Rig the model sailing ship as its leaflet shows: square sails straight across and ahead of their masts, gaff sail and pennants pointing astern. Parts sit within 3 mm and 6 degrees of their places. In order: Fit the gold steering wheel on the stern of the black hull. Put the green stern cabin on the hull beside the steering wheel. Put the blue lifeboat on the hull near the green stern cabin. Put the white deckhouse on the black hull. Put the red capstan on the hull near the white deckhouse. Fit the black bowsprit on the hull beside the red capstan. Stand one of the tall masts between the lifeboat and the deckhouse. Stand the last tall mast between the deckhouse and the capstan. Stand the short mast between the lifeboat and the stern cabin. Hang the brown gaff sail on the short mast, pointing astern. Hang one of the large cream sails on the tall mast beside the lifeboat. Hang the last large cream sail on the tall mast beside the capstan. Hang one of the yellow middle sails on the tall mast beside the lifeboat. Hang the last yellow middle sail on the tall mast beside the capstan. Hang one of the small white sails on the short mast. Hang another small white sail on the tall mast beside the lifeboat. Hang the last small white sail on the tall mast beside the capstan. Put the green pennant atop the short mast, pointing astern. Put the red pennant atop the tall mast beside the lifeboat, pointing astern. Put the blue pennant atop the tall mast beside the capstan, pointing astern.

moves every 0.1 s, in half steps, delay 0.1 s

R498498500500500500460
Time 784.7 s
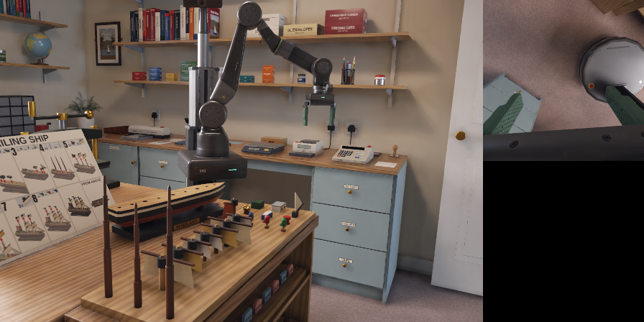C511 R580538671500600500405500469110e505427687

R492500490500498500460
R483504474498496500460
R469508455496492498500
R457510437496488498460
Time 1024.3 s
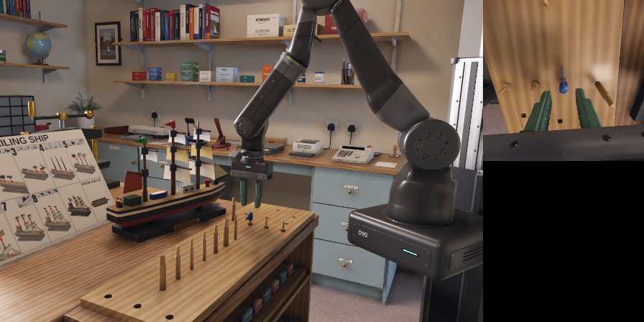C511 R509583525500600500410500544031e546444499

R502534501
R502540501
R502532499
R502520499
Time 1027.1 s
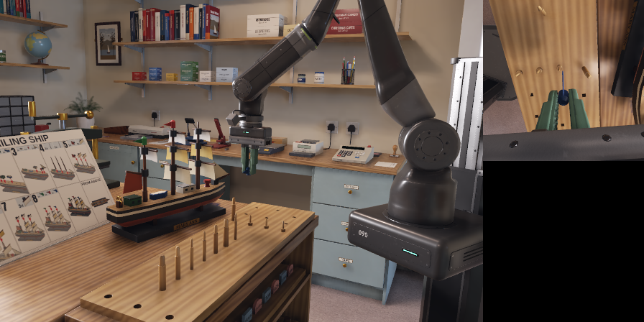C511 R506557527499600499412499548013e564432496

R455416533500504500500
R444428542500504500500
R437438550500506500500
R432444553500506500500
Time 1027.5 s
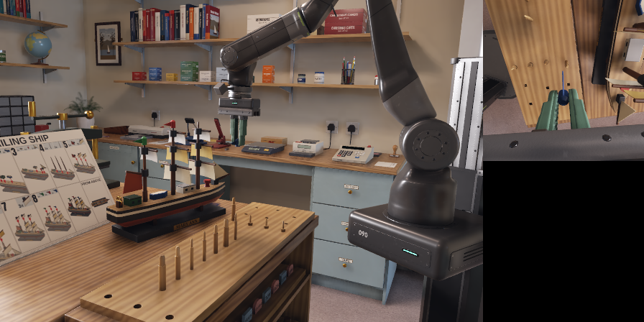C511 R497539535499600499414500552013e566431497

R433444551499504502500
R435444552499504502500
R435446550499506502500
R438454546
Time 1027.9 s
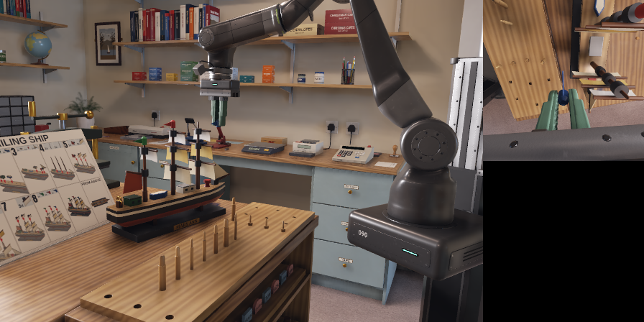C511 R482527546499600498416500555013e558436502

R446464542500504500500
R456486535
R467506526499502502500
R483518514
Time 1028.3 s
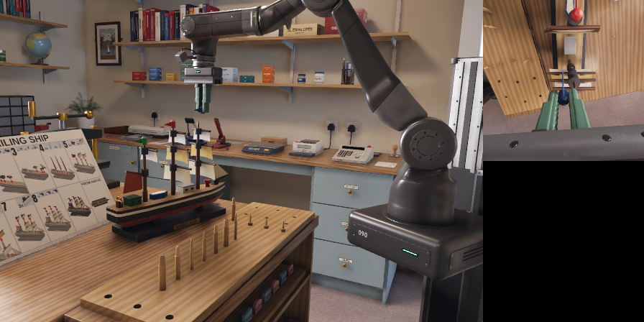C511 R469520556499600497418501558013e547445509

R496518505
R501510498
R502502499
hold
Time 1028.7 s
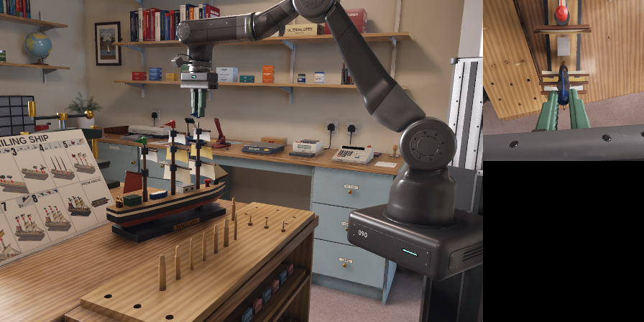C511 R468523557498600497418500558013e546446510

R502498499500502500500
hold
hold
R504504501
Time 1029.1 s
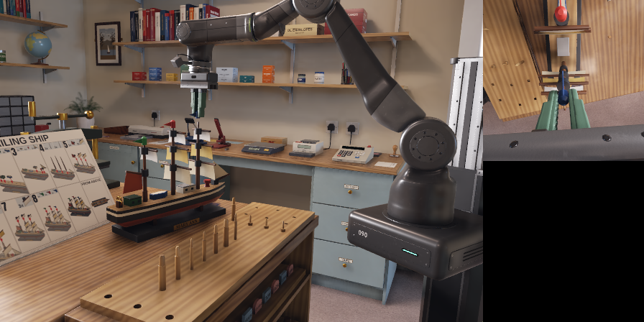C511 R468524557498600497419500558013e546446510

R506512502502498501500
R506516502
R502514499
R501514498
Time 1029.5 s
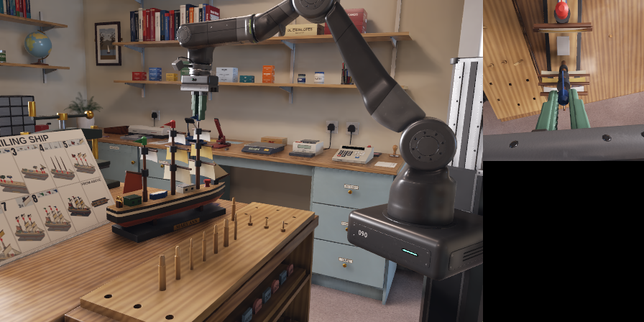C511 R468526558498600498418500558013e546447510

R499514496
R498510493
R497504491
R499500496
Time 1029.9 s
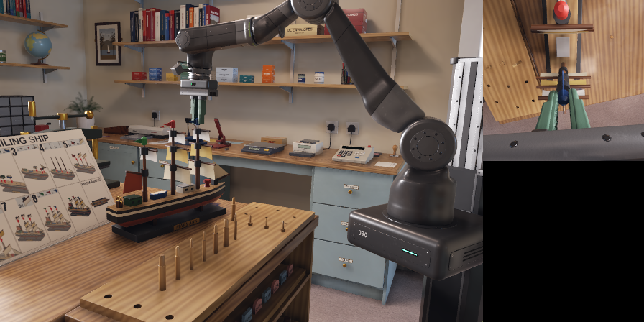C511 R467529557498600498418500558013e545447510

R504500501
R507500504
R507500504
hold
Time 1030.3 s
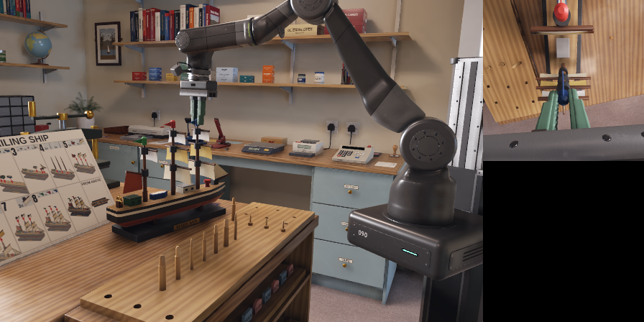C511 R467529557498600498418499558013e545447510

hold
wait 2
R502498499500500500515
hold
hold
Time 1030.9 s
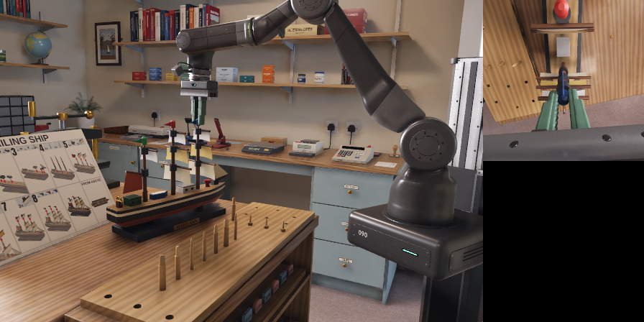C511 R468529557498600498418500558013e545447510

hold
hold
hold
R502496499
R502482499
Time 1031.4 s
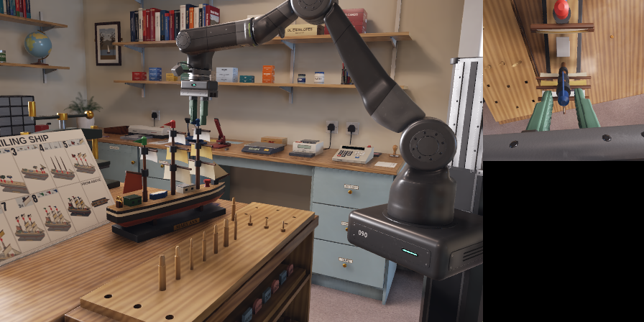C511 R468529557498600498418500558028e545447510

R504466499500500500532
R504450499
R507440498
R526436489
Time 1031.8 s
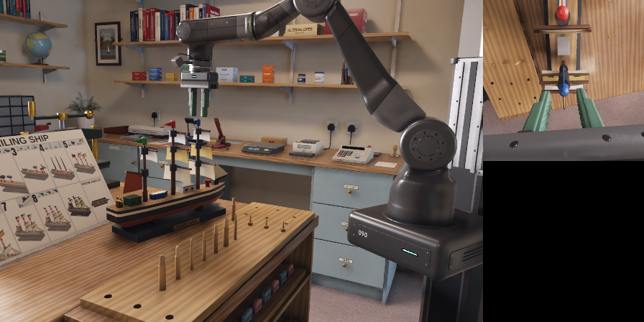C511 R468521557498600498418500558045e546446509

R548436479
R567444472
R574458470
R569470472
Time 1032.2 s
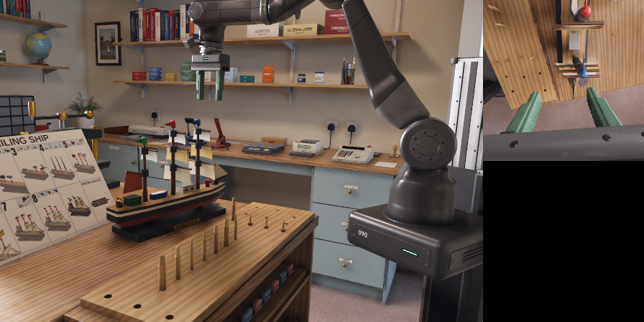C511 R478509553498600498418499558060e555439505

R559476476
R546482480
R532486484
R517492492
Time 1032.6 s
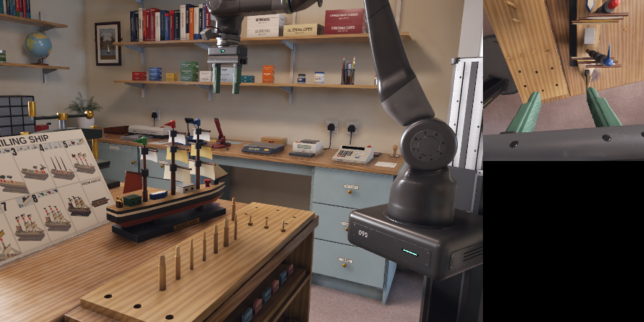C511 R490505548498600498418499558060e568431501

hold
R502498499
hold
hold
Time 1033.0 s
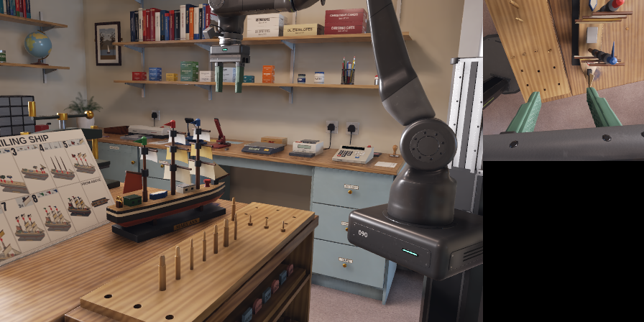C511 R491504548498600498418500558060e569431500

hold
hold
hold
hold
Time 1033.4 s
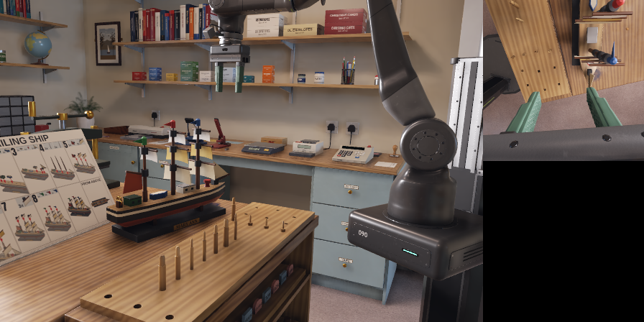C511 R491504548498600498418500558060e569431500

hold
hold
hold
hold
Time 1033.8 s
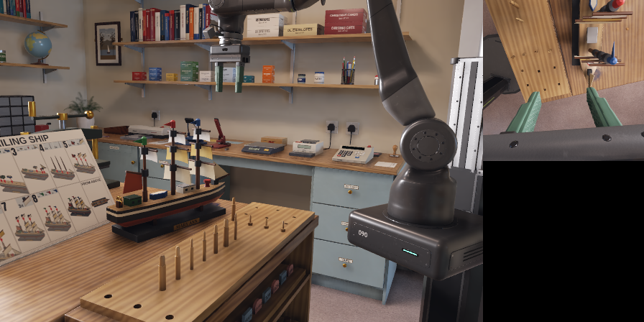C511 R491504548498600498418500558060e569431500

done
